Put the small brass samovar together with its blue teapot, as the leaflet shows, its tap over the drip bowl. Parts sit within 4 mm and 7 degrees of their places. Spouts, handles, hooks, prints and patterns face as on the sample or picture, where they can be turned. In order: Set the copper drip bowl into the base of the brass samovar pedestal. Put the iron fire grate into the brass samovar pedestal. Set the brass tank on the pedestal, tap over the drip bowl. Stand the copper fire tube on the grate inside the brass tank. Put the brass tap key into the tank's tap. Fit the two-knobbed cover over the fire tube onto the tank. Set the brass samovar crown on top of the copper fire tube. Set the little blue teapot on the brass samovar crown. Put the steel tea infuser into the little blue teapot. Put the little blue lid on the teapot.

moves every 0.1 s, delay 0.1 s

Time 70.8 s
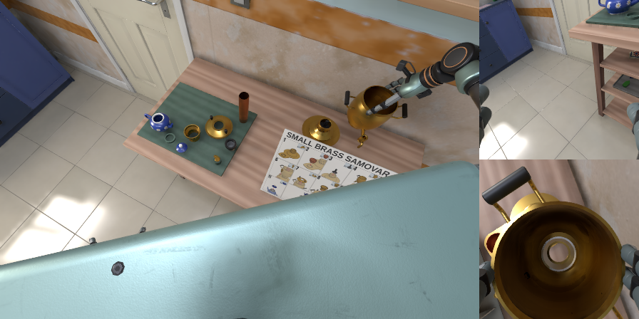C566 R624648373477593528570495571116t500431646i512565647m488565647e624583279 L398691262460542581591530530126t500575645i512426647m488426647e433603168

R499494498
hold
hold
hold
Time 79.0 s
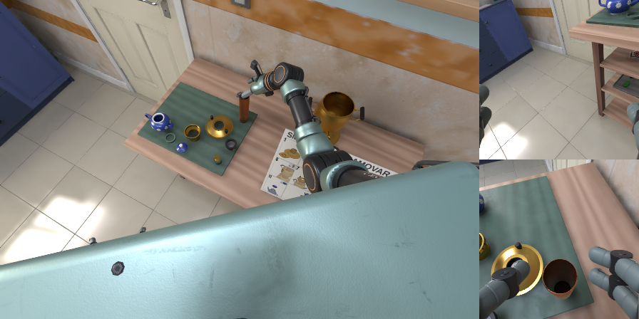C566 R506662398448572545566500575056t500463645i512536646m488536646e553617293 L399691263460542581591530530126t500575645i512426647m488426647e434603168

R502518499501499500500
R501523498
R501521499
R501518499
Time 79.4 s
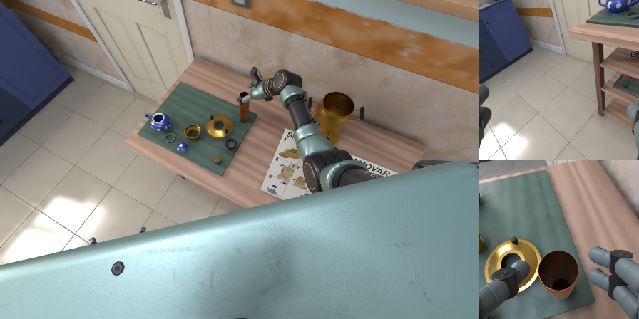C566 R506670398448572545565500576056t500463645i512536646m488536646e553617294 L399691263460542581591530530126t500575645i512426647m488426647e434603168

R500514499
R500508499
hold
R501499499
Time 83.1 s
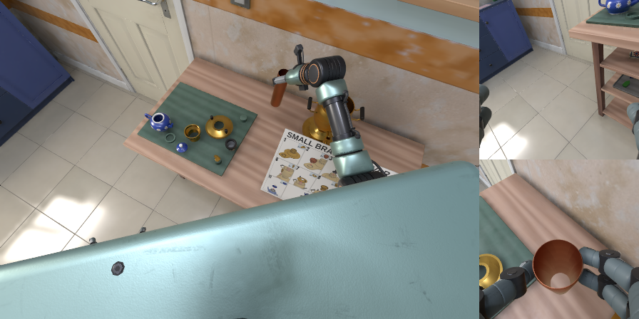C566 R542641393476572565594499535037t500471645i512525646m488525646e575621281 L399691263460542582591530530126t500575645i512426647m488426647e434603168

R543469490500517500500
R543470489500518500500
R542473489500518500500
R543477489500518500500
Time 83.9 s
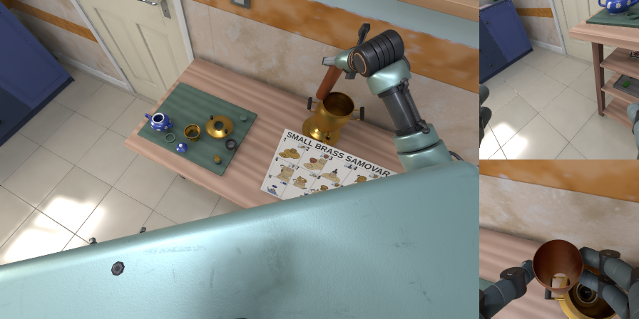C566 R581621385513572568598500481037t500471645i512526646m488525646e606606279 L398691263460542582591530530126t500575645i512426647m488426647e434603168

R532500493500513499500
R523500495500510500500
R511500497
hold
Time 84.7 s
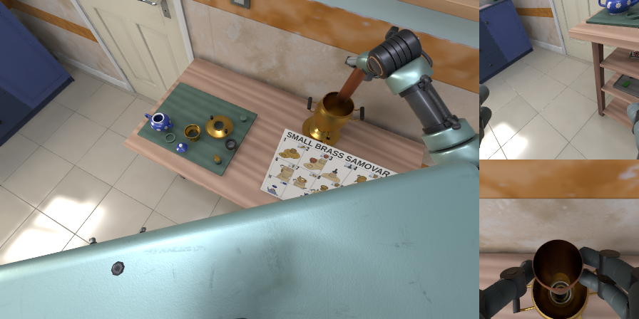C566 R597621382528572563592499461037t500471645i512526646m488525646e616598277 L398691263460542581591530530126t500575645i512426647m488426647e434603168

R497515500495499501500
R498527501496499501500
R499537500
R499540498
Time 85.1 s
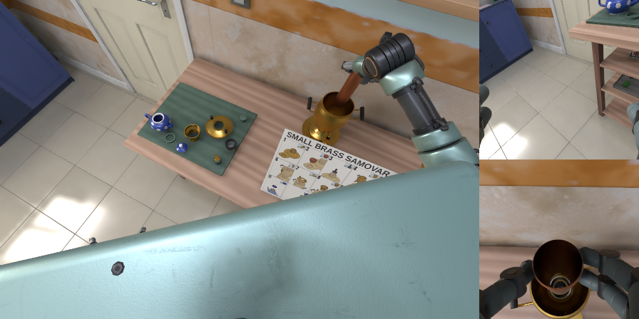C566 R596629383526576560592498461037t500471645i512526646m488525646e611602277 L398691263460542581591530530126t500575645i512426647m488426647e434603168

R499539497
R499532498
R499527498
R499521499
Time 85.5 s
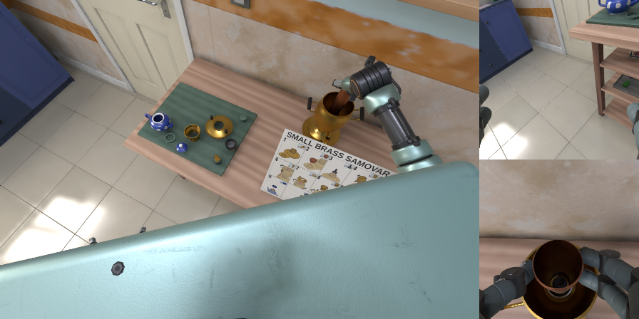C566 R596646383526576559592498461037t500471645i512526646m488525646e604610273 L398691263460542581591530530126t500575645i512426647m488426647e434603168

R499516499
R500511499
R500510498
R500509498
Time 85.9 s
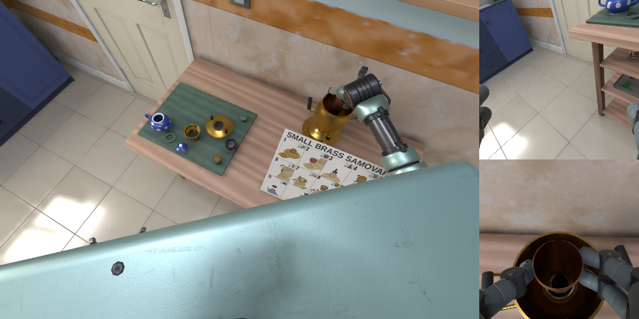C566 R596654383526576560592498462037t500471645i512526646m488525646e601613271 L398691263460542581591530530126t500575645i512426647m488426647e434603168

R499508499
R499508499
R499507499
R500504499
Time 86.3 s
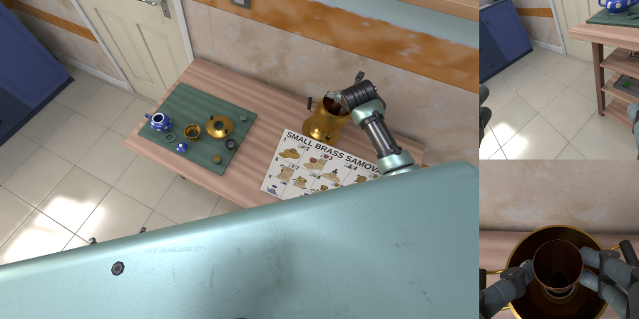C566 R596659383526576560592498461037t500471645i512526646m488525646e598615270 L398691263460542581591530530126t500575645i512426647m488426647e434603169

hold
hold
hold
R500501499t500507499i500494499m500495499
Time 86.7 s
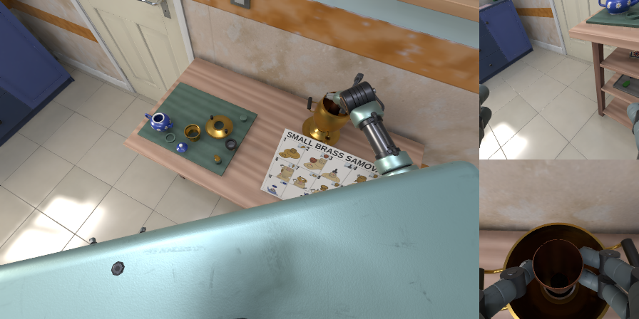C566 R596660383526576560592498462037t500471645i512526646m488525646e598615271 L399691263460542582591530530126t500575645i512426647m488426647e434603169

Rt500502500i500498500m500498500
Rt500499500i500501500m500501500
Rt500498500i500502500m500502500
Rt500497500i500503500m500504500
Rt500496500i500504500m500505500
Rt500493500i500508500m500508500
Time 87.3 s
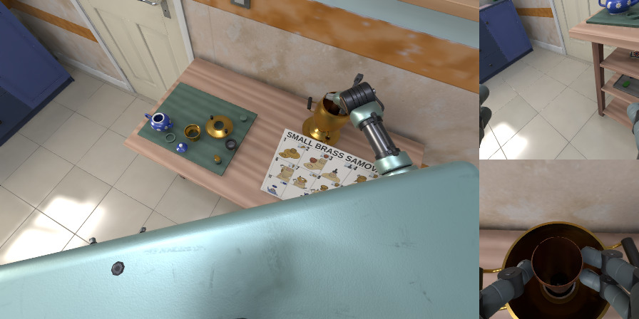C566 R596661383526576560592498461043t500468645i512528646m488528646e598615270 L399691263460542582591530530126t500575645i512426647m488426647e434603169

Rt500495500m500507500
hold
hold
R499497500
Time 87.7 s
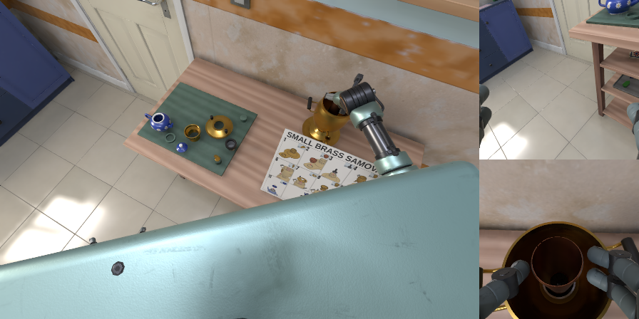C566 R596661383526576560592498461055t500463645i512535646m488535646e598615270 L399691263460542582591530530126t500575645i512426647m488426647e434603169

R499489500i500501500
R500480499t500504500i500496500m500496500
R500472498t500505500i500495500
R499470495t500505500m500496500
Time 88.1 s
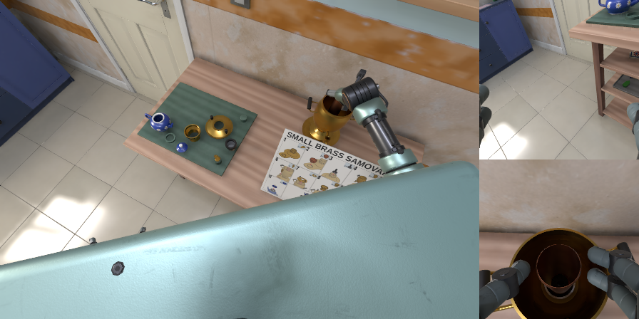C566 R596655383526576560592498462053t500464645i512534646m488534646e600614271 L399691263460542582591530530126t500575645i512426647m488426647e434603169

R494484481t500505500i500495500m500496500
R490502467t500505500i500495500m500496500
R490509467t500501500i500499500m500500501
R493507475t500504499i500497500m500497500
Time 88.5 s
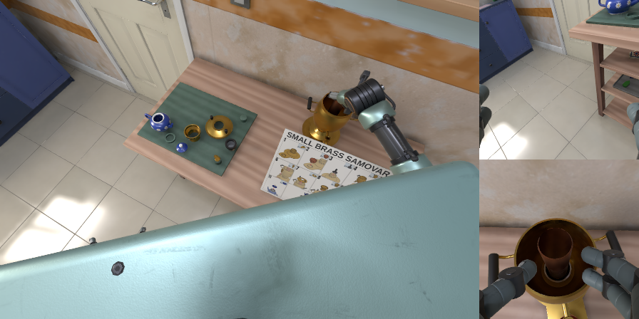C566 R594650375526576560592498461043t500470645i512529646m488530646e606611265 L398691262460542581591530530126t500575645i512426647m488426647e434603168

R496505486t500501500i500499500
Rt500503500i500498500
Rt500500501m500499500
hold
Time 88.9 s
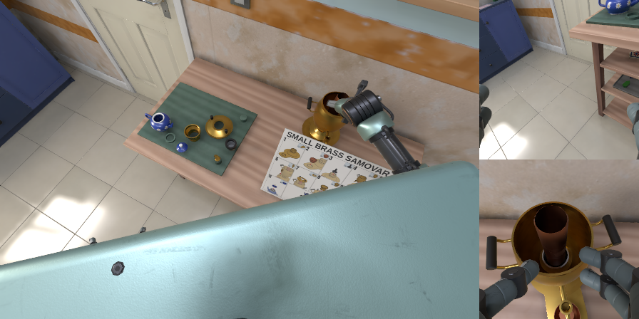C566 R592652368526576560592498461038t500472645i512527646m488528646e607610261 L399691263460541582591530530126t500575645i512426647m488426647e434603169

Rt500499500
hold
R499499499i500501500
hold
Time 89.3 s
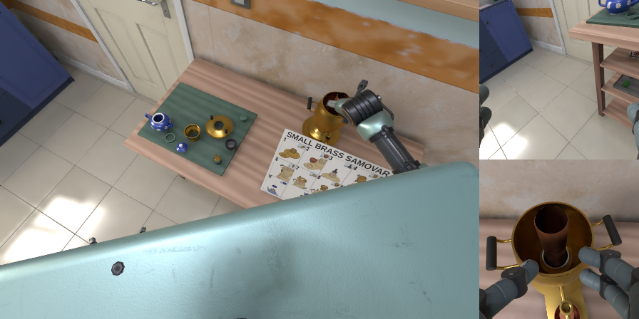C566 R592652368526576560592498461038t500472646i512526646m488527646e607610260 L399691263460542582591530530126t500575645i512426647m488426647e434603169

R499499500
hold
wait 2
B501502499
B504506497
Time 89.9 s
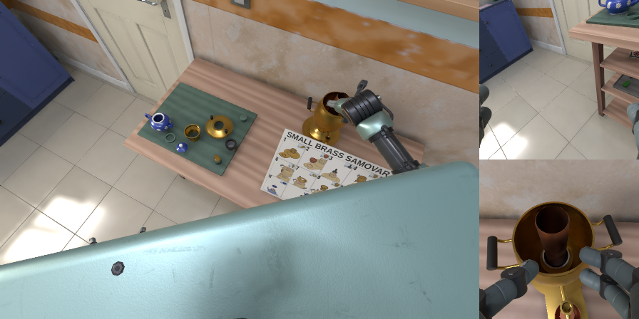C566 R592652368526576560592498461039t500472645i512527646m488527646e607611260 L398691263460542582591530530126t500575645i512426647m488426647e434603169

B509513494
B514521490
B519528486
B523534484
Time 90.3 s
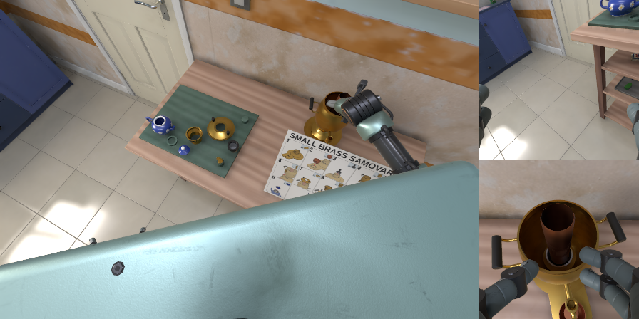C566 R591653369526576560592499462039t500472645i512527646m488527646e607611261 L398691263459541582591530530126t500575645i512426647m488426647e434603168

B527539481
B530543479
B533548476
B535550475
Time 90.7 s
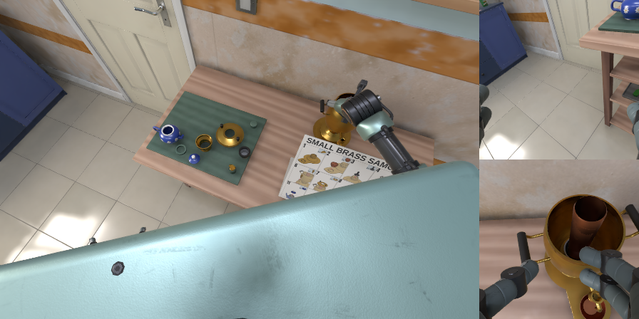C566 R591652369526576560592498462039t500472645i512527646m488527646e609611261 L398691263460541582591530530126t500575645i512426647m488426647e437603168

B538554473
B539556472
B539557472
B540558471
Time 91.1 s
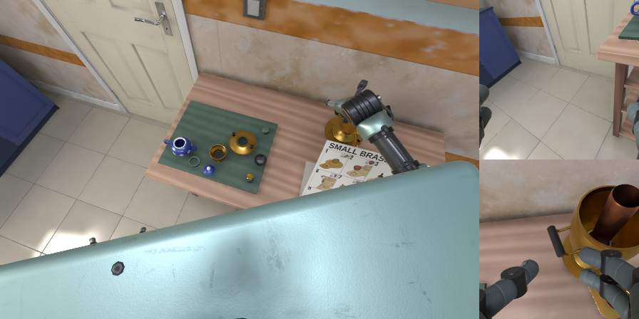C566 R592652368526576560592498462039t500472645i512527646m488527646e610611260 L399691263460542582591530530126t500575645i512426647m488426647e438603167

B540556472
B538554473
B536552474
B534549476
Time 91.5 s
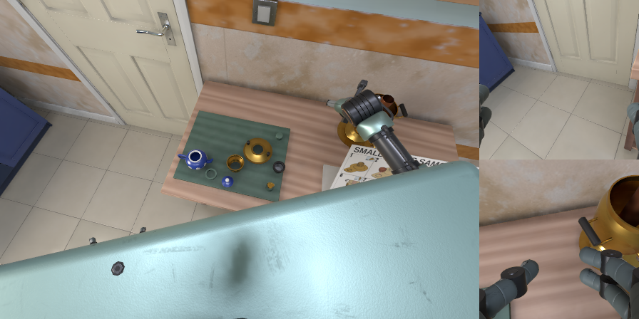C566 R592652368527576560592498462039t500472645i512527646m488527646e608611261 L399691263460542582591530530126t500575645i512426647m488426647e435603169

B531545478
B528541480
B524535482
B520528486
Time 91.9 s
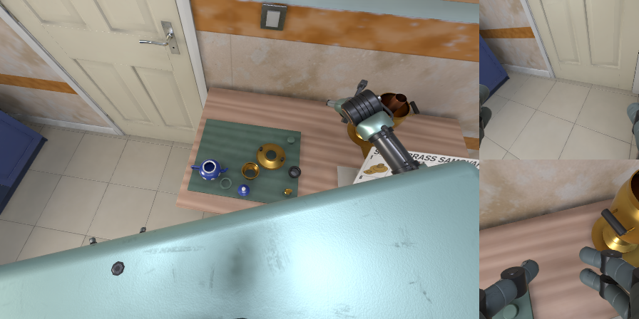C566 R592652368527576560592498461039t500472645i512527646m488527646e608611260 L399691263460542582591530530126t500575645i512426647m488426647e435603169

B515522489
B510516492
B506509495
hold
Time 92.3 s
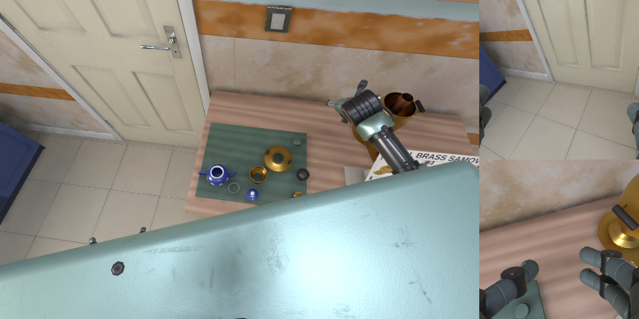C566 R592652368527576560592498461039t500472645i512527646m488527646e608611260 L399691262460542581591530530126t500575645i512426647m488426647e436603168

hold
hold
hold
hold
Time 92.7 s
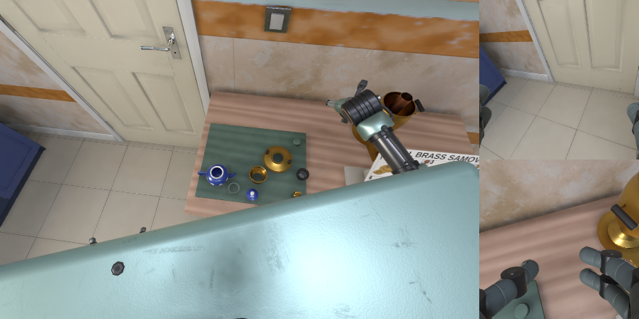C566 R591652368526576560592498461039t500472645i512527646m488527646e607611261 L398691263460541582591530530126t500575645i512426647m488426647e434603169

hold
R493505491499498499500
R488511482497496499500
R483518472495493499500
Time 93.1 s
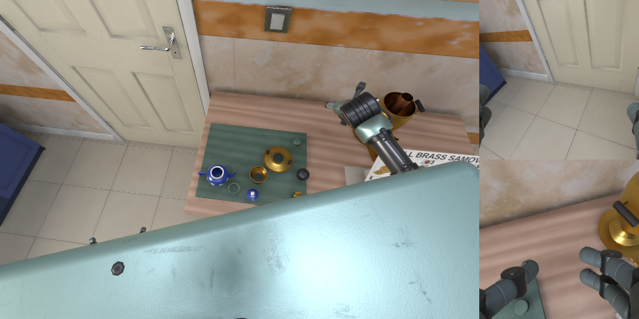C566 R591653367526576559593497463039t500472645i512527646m488527646e607611259 L399691263460542581591530530126t500575645i512426647m488426647e434603168

R479522465494492498500
R476523461494491498500
R475523460494490498500
R476524460493490498500
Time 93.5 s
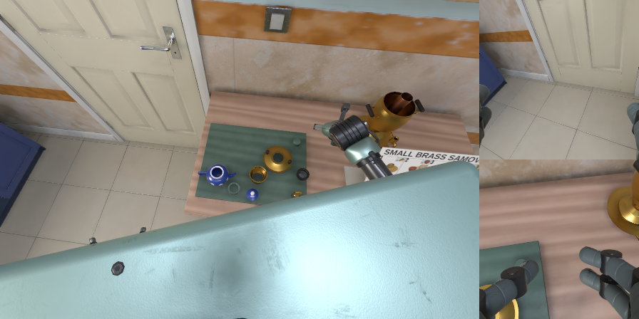C566 R582663353521580556596492474039t500472645i512527646m488527646e601615248 L398691263460541582591530530126t500575645i512426647m488426647e434603169

R477524459493491498500
R477523458494491498500
R478522458494490499500
R479522458493490499500
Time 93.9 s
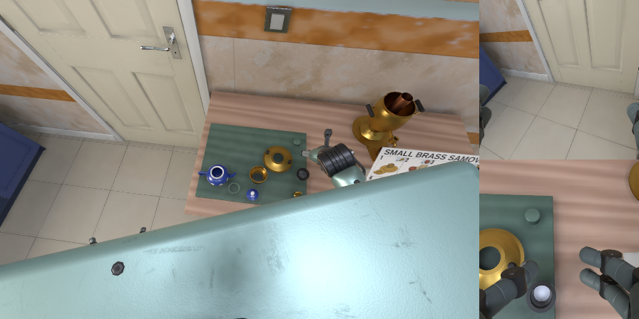C566 R570675332516585550599487491039t500472645i512527646m488527646e590618231 L399691263460542582591530530126t500575645i512426647m488426647e434603169

R478521458493490498500
R478520458493491498500
R481519461494492499500
R485515469495493499500
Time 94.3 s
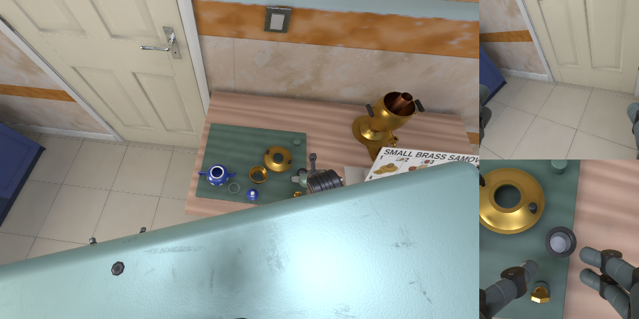C566 R561684314511590543598484507039t500472645i512527646m488527646e577616216 L399691263460541582591530530126t500575645i512426647m488426647e434603169

R489511478496495500500
R494506489498497500500
R499502497
hold
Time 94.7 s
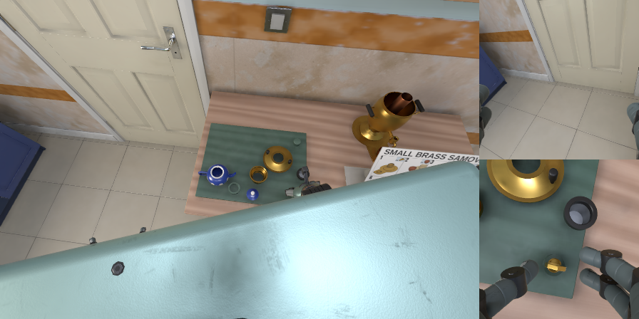C566 R557688305509591540598484514039t500472645i512527646m488527646e569613208 L399691263460541582591530530126t500575645i512426647m488426647e434603169

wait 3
R500500501
hold
R501500501
hold
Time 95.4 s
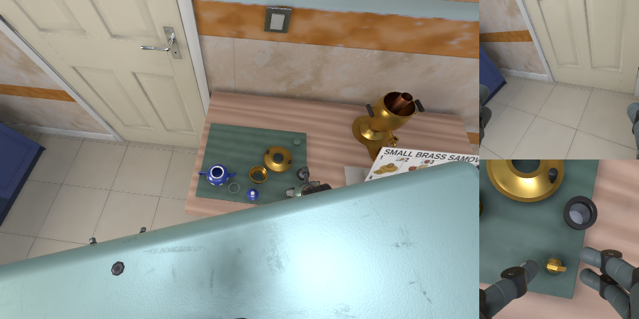C566 R557688305509591540598484514039t500472645i512527646m488527646e569613208 L399691263460541582591530530126t500575645i512426647m488426647e434603169

hold
hold
R501509501
R501519501
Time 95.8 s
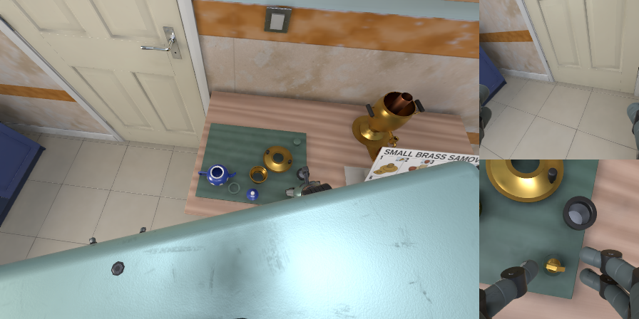C566 R557689306509591540598484514039t500472645i512527646m488527646e569613208 L399691263460541582591530530126t500575645i512426647m488426647e434603169

R501522501
R501520501
R500517500
R500513500
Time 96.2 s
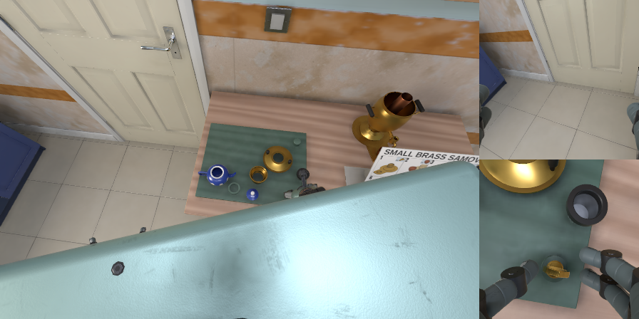C566 R557698306509591540598484514039t500472645i512527646m488527646e569615211 L399691263460541582591530530126t500575645i512426647m488426647e434603169

R500508500
hold
hold
Rt500504500i500496500m500496500
Rt500505500i500495500
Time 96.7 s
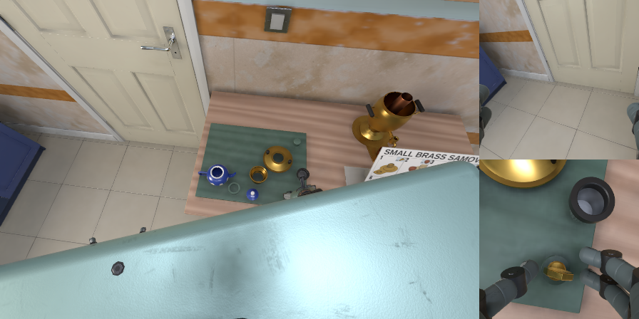C566 R557701306509591540598484514039t500472645i512527646m488527646e569616212 L399691263460541582591530530126t500575645i512426647m488426647e434603169

Rt500505500m500496500
Rt500505500i500495500m500496500
Rt500505500i500495500m500496500
Rt500505500m500496500
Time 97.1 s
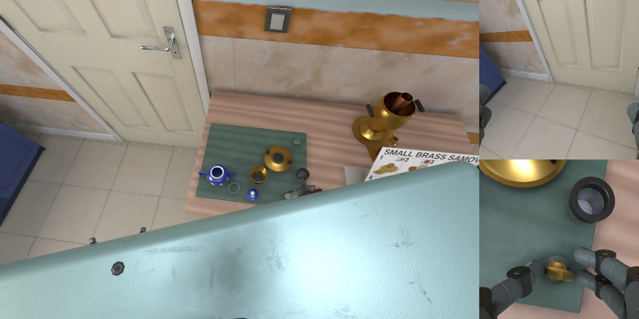C566 R557701306509591540598484514029t500477645i512522646m488523646e569616212 L399691263460541582591530530126t500575645i512426647m488426647e434603169

Rt500501500i500495500m500496500
Rt500499500i500495500m500501500
Rm500501500
Ri500495500
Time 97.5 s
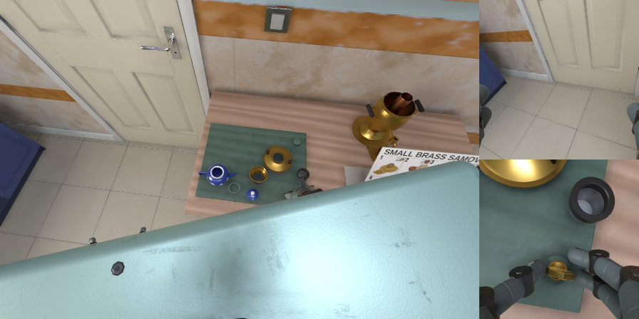C566 R557701306509591540598484514023t500479646i512516646m488522647e569616212 L399691263460541582591530530126t500575645i512426647m488426647e434603169

Ri500495500
Ri500495500
Ri500495500
Ri500495500
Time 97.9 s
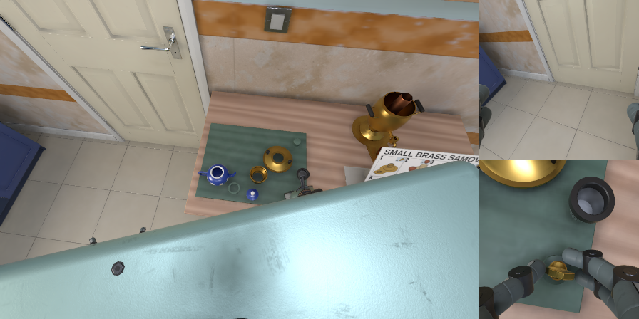C566 R557701306509591540598484514021t500478646i512511647m488522647e569616212 L399691263460541582591530530126t500575645i512426647m488426647e434603169

Ri500495500
Rt500501500i500499500m500499500
Rt500505499i500498499m500496499
Rt500509497i500496498m500493498
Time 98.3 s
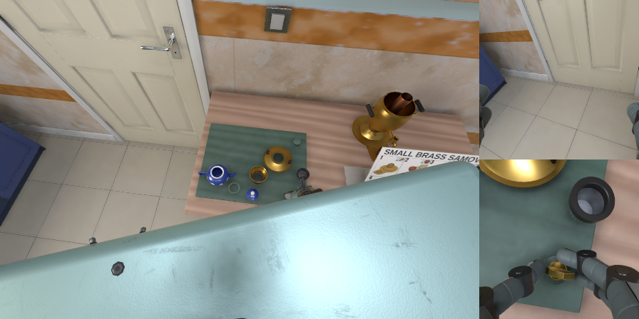C566 R557701306509591540598484514019t500479646i512507647m488522647e569616212 L399691263460541582591530530126t500575645i512426647m488426647e434603169

hold
Rm500493498
Ri500498499m500492498
Rt500506498
hold
R500498501t500507498
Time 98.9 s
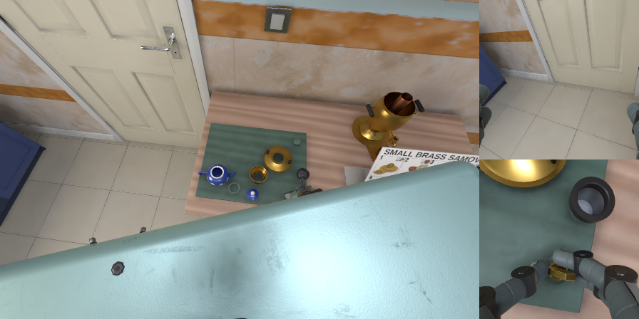C566 R557701306509591540598484514014t500482645i512503645m488522647e569616212 L399691263460541582591530530126t500575645i512426647m488426647e434603169

R500492501m500491498
R501484501500499500500
R503476502i500499499m500490497
R507472506500498500500
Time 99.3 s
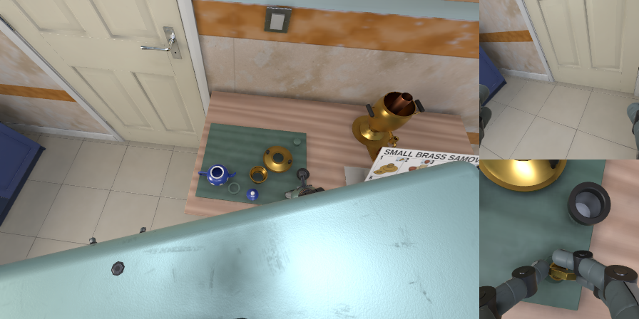C566 R557697306509591540598484515013t500482645i512502644m488522647e570615211 L399691263460541582591530530126t500575645i512426647m488426647e434603169

R520474516500497500500
R532479527500497500500
R537483535500497500500
R537487538500497500500
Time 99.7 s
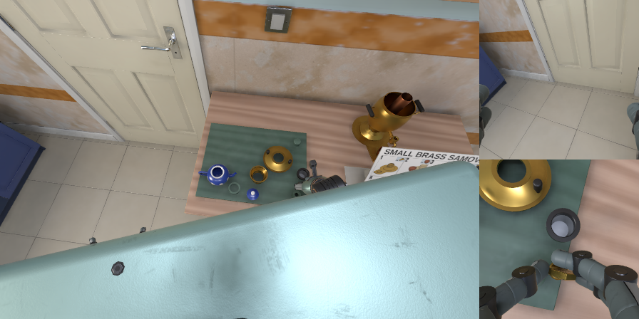C566 R566686313508591540597484518012t500482645i512501643m488522647e587613217 L399691263460541582591530530126t500575645i512426647m488426647e435603169

R535487539500497499500
R533485539500497499500
R532485540500497499500
R532486539501497499500
